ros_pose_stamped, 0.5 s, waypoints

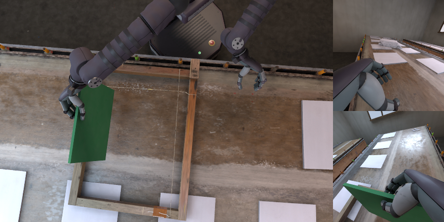R 289 -876 1082, 67 -32 -67, -64 -70 -30, 7, tips 16 30 140, 21 52 141, 4 53 140, -12 52 135, -27 51 121. L 631 -230 927, 55 -45 -70, -71 -70 -10, 52, tips 15 -8 140, 21 -75 140, 4 -75 140, -13 -76 136, -28 -79 121. Camera 605 -678 2051, -12 8 -99, 64 77 -1
right_pose: {position: {x: 0.2895, y: -0.8758, z: 1.0820}, orientation: {x: 0.829, y: -0.384, z: 0.406, w: 0.008}}
right_gripper: {position: 0.0072}
right_thumb: {thumb_x: 0.0156, thumb_y: 0.0304, thumb_z: 0.1396}
right_index: {index_x: 0.0209, index_y: 0.0522, index_z: 0.1408}
right_middle: {middle_x: 0.0040, middle_y: 0.0530, middle_z: 0.1400}
right_ring: {ring_x: -0.0124, ring_y: 0.0525, ring_z: 0.1351}
right_little: {little_x: -0.0274, little_y: 0.0511, little_z: 0.1209}
left_pose: {position: {x: 0.6309, y: -0.2297, z: 0.9270}, orientation: {x: 0.842, y: -0.376, z: 0.372, w: 0.104}}
left_gripper: {position: 0.0524}
left_thumb: {thumb_x: 0.0150, thumb_y: -0.0080, thumb_z: 0.1395}
left_index: {index_x: 0.0209, index_y: -0.0753, index_z: 0.1404}
left_middle: {middle_x: 0.0042, middle_y: -0.0754, middle_z: 0.1405}
left_ring: {ring_x: -0.0128, ring_y: -0.0758, ring_z: 0.1364}
left_little: {little_x: -0.0278, little_y: -0.0788, little_z: 0.1207}

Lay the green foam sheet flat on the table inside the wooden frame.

right_pose: {position: {x: 0.4295, y: -0.7355, z: 1.0230}, orientation: {x: 0.787, y: -0.420, z: 0.438, w: -0.108}}
right_gripper: {position: 0.0000}
right_thumb: {thumb_x: 0.0163, thumb_y: 0.0435, thumb_z: 0.1353}
right_index: {index_x: 0.0206, index_y: 0.0460, index_z: 0.1386}
right_middle: {middle_x: 0.0041, middle_y: 0.0509, middle_z: 0.1392}
right_ring: {ring_x: -0.0122, ring_y: 0.0510, ring_z: 0.1344}
right_little: {little_x: -0.0272, little_y: 0.0513, little_z: 0.1204}
left_pose: {position: {x: 0.6308, y: -0.2298, z: 0.9271}, orientation: {x: 0.842, y: -0.376, z: 0.372, w: 0.104}}
left_gripper: {position: 0.0530}
left_thumb: {thumb_x: 0.0155, thumb_y: -0.0071, thumb_z: 0.1394}
left_index: {index_x: 0.0211, index_y: -0.0758, index_z: 0.1404}
left_middle: {middle_x: 0.0037, middle_y: -0.0759, middle_z: 0.1401}
left_ring: {ring_x: -0.0128, ring_y: -0.0760, ring_z: 0.1364}
left_little: {little_x: -0.0277, little_y: -0.0782, little_z: 0.1206}
